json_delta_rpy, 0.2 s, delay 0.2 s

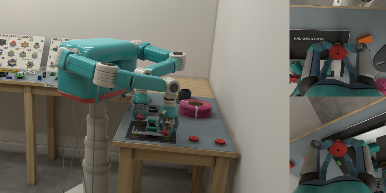R 538 -116 907, 1 0 -100, -80 60 0, 39, tips 0 -25 123, 27 0 122, 0 28 123, -26 0 123. L 330 -41 906, 0 0 -100, -97 23 0, 39, tips 0 26 122, 26 0 123, 0 -26 123, -26 0 122. Base. Camera 1240 -1338 1471, -54 79 -28, 81 58 6

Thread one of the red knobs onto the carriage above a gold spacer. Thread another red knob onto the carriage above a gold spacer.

{"right": {"position": {"x": 0.5, "y": 0.5, "z": -0.9}, "rotation": {"roll": 0.2, "pitch": 0.3, "yaw": -23.6}, "grip": 0.19, "thumb": {"thumb_x": 0.0, "thumb_y": -3.4, "thumb_z": 3.0}, "index": {"index_x": 5.1, "index_y": -1.0, "index_z": 3.0}, "middle": {"middle_x": -1.0, "middle_y": 5.1, "middle_z": 4.0}, "ring": {"ring_x": -5.8, "ring_y": -1.0, "ring_z": 3.7}}, "left": {"position": {"x": 0.6, "y": 0.4, "z": -0.1}, "rotation": {"roll": 0.0, "pitch": 0.1, "yaw": -23.0}, "grip": 0.19, "thumb": {"thumb_x": 0.0, "thumb_y": 4.7, "thumb_z": 2.2}, "index": {"index_x": 4.9, "index_y": -1.0, "index_z": 4.0}, "middle": {"middle_x": 0.0, "middle_y": -5.0, "middle_z": 3.0}, "ring": {"ring_x": -5.1, "ring_y": -1.0, "ring_z": 3.0}}}
